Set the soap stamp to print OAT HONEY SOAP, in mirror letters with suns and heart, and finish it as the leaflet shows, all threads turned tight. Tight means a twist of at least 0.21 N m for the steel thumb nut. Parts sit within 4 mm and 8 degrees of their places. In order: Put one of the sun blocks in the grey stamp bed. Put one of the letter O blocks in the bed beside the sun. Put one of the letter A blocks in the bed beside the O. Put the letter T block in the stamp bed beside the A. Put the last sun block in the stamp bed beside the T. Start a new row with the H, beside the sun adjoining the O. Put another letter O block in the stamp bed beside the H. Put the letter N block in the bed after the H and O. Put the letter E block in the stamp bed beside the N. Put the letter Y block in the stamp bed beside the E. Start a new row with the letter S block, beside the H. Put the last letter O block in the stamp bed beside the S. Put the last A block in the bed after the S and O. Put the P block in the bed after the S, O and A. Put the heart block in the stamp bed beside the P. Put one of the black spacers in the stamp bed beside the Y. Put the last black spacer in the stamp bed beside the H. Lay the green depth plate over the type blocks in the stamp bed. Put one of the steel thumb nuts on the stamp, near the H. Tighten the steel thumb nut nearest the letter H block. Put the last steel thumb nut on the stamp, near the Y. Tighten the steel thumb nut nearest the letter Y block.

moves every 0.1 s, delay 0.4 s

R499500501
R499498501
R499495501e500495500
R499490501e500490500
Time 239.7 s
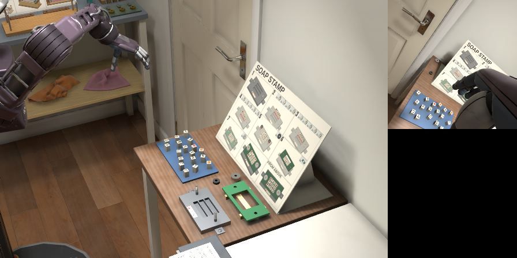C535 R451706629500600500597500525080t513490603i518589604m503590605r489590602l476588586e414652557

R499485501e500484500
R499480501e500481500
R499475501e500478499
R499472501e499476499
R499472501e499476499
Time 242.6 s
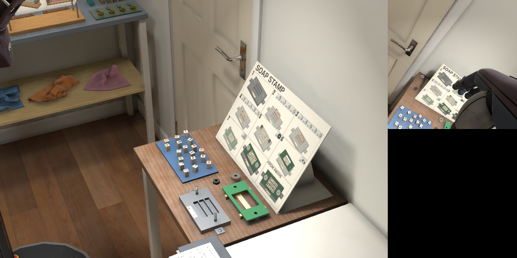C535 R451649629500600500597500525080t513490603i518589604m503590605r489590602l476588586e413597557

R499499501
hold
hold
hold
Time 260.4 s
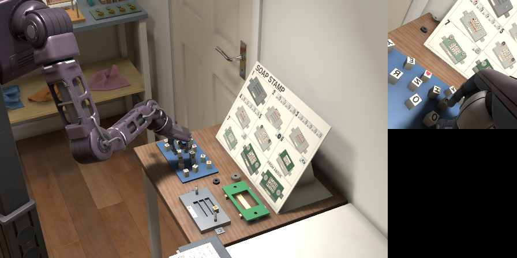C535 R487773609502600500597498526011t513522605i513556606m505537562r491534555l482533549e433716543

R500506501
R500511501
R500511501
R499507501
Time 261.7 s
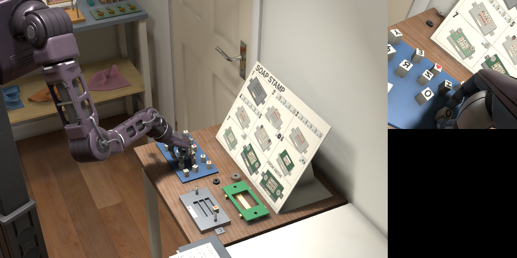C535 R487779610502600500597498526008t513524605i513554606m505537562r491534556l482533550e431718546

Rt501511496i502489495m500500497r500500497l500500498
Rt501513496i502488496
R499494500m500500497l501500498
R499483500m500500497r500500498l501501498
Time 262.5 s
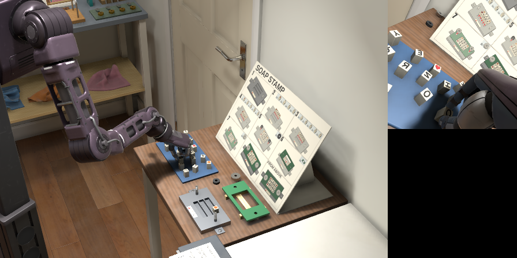C535 R487778609502600500597498526003t512527604i513549606m505537559r491534553l482533548e431718546

R524494443497495492500m500500498r500500498e507470455
R525499440497494491500e505468458
R525500441497494491500m500501498r500501498l500501499e501470464
R525500441497495491500e497473470
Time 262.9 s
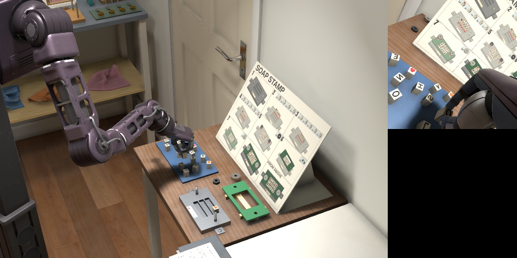C535 R491766600506600499596494528002t513528604i513549606m506537556r492534551l482533546e434713537

R524504444496495491500e496480478
R522510448497496493500
R516518461498497495500i502489496r500501499l500501499
R509524479498499497500
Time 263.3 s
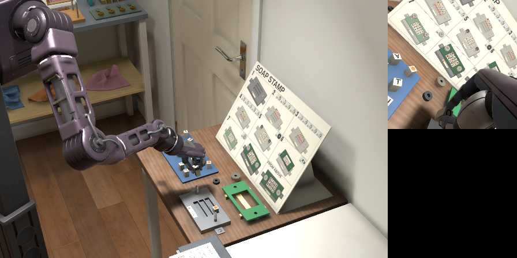C535 R501766576518598496592485536003t513527604i513549605m506538553r492534549l482534544e435701520

R502522494
R500512501
hold
R499500501
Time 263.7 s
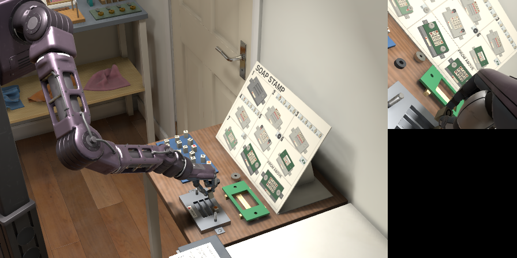C535 R509771557526596494588478541003t513528604i513549605m506538553r492535548l482535543e433696514

hold
hold
R502502500500500499500
R504504498499501499500
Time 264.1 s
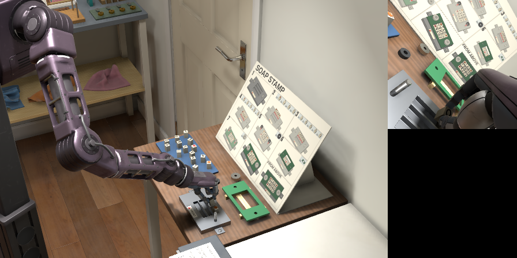C535 R509775556527596493588478541003t513528604i514549605m506538553r492535547l482535543e432700517

R503505498499501499500
R501503500
R498502500
R497501500500500501500
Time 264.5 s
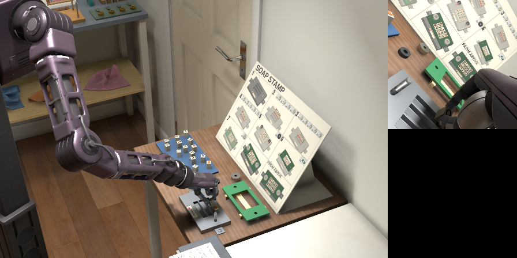C535 R510776555528596493588477541003t513528604i514549605m506538553r492535547l482535543e431700518

R499503501498500505500
R502503503496501508500
R502503502496501507500
hold
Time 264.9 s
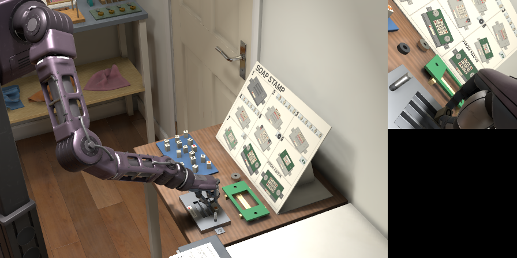C535 R510777555528596492589477541003t513528604i514549605m506538553r492535547l482535543e431702519

hold
hold
R499499501t501506498i501494498
Rt499500500i500499500
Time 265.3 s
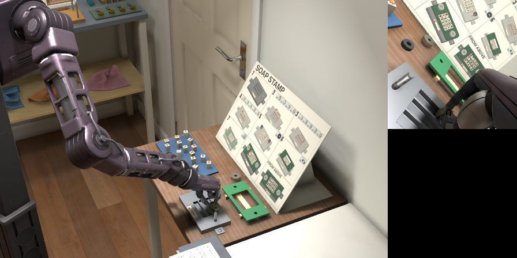C535 R510779555520597489590486540003t513528604i513549605m506538553r492535547l482535543e437698518

Rt500498500i500502500
Rt500496500i500504500
Rt500496500
Ri499504500
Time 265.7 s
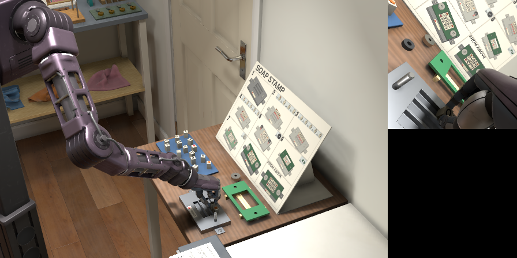C535 R510778555520597488590486540003t513528604i513550605m506538553r492535547l482535543e438698518

Rt500499500m500498503r500500503l501498502
Rm500499503r500499503l501498503
R500494501m500499506r500499506l500499504
R500484501t500499500m500500505l500499503
